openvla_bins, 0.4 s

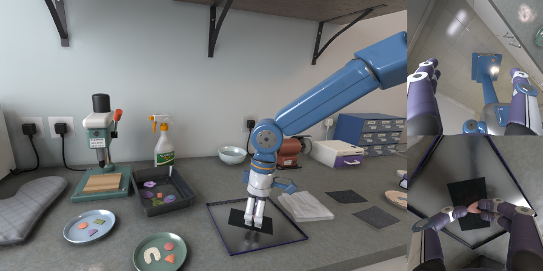R 138 222 536, -4 95 30, -41 25 -88, 19, tips 0 -22 130, 12 13 130, -12 16 131. L -234 60 5, -4 96 29, 56 -21 80, 126, tips 0 75 145, 12 -74 147, -12 -74 147. Camera 380, 5 -96 -29

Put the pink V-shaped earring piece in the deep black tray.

90 88 135 135 124 144 9 128 128 128 128 128 128 128 128 128 128 128 128 128 128 128 255 128 128 128 128 128 128 128 128 128
